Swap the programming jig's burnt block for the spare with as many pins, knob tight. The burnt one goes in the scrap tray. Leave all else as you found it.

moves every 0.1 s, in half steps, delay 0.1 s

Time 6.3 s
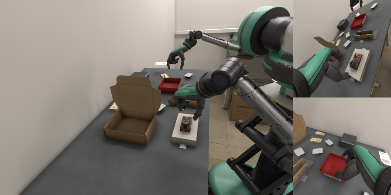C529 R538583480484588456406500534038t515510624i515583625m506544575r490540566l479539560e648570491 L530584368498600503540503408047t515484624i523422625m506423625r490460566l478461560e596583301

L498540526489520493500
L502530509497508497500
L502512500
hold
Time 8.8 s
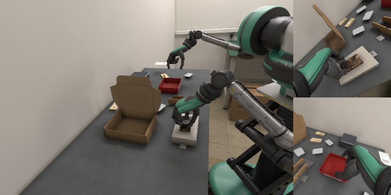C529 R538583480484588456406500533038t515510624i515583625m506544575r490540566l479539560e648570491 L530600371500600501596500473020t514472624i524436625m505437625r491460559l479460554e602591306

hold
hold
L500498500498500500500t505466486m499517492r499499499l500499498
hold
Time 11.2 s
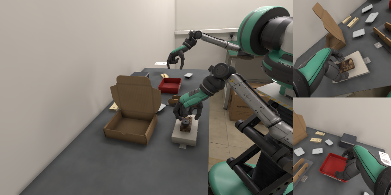C529 R538583480484588456406500533038t515510624i515583625m506544575r490540566l479539560e648570491 L536600377500600500598500479045t515484624i523423626m506423625r490460566l479461559e598587303

L495500441
L485500425
L486502419m497510499
L479502440i498506499m498513498
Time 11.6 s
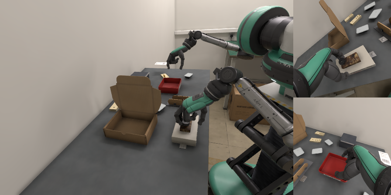C529 R537584481484588455406500534038t515510624i515583625m506544575r490540566l479539560e648570491 L534600366499600501598501479052t515484624i525413626m506421626r491460566l479461560e602586294

L470500479i498512499m500504499
L470498530i500504499m500499500
L483500570i500501500
L508500586i500499500
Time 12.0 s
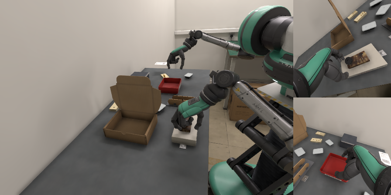C529 R538583480484588456406500533038t515510624i515583625m506544575r490540566l479539560e648570491 L530600371500600500598500479045t515484624i524424625m506423625r491460566l479461560e599585299

L529498577
L541498536
L538498495
L518500459e517500461
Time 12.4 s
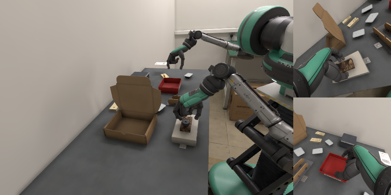C529 R538583480484588456406500533038t515510624i515583625m506544575r490540566l479539560e648570491 L536600377500600500598500479045t515484624i524423625m506423625r491460566l479461560e598587304

L498500440
L487500425m499502500
L484502418m497510499
L479502440i498506500m498514498
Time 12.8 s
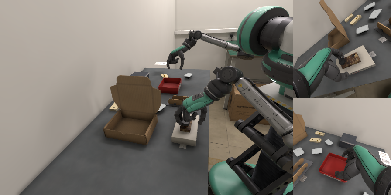C529 R537584481484588456406500533038t515510624i515583625m506544575r490540566l479539560e648570491 L534600364500600500598500479049t515484624i525417625m506422625r491460566l479461560e602586294

L471500477i497512500m499505499
L470498530i499504500m500499500
L483500570i500501500
L508500588i500499500
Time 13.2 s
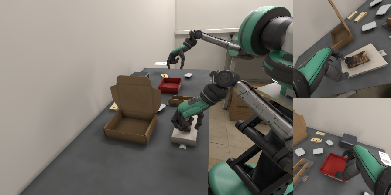C529 R538583480484588456406500533038t515510624i515583625m506544575r490540566l479539560e648570491 L530600368500600500598500479044t515484624i523424625m506424625r491460566l479461560e599585298

L529498577
L541500536i500499500
L539500493
L518500459
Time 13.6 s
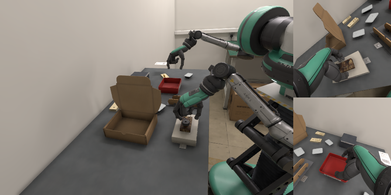C529 R538583480484588456406500533038t515510624i515583625m506544575r490540566l479539560e648570491 L536600377500600500598500479045t515484624i523423625m506423625r491460566l479461560e598587303

L495498441e519492453
L486500427
L486502419m497510499
L479502440m498513498
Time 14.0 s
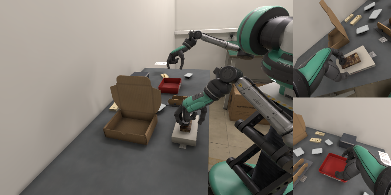C529 R537584481484588455406500534038t515510624i515583625m506544575r490540566l479539560e648570491 L534599366499600501598501479052t515484624i526413625m507420625r491460566l479461560e602585294

L469500476i498512499m499505499
L470498530i500505500m499500500
L485500571i500501500m500498501
L508500586
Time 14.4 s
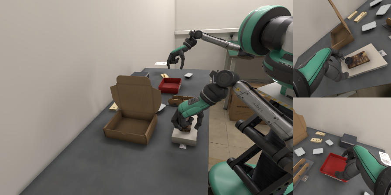C529 R538583480484588456406500533038t515510624i515583625m506544575r490540566l479539560e648570491 L530599371500600500598500479044t515484624i524424625m506424625r491460566l479461560e599585298

L529498577i500499500
L540498538
L538498495
L518500459
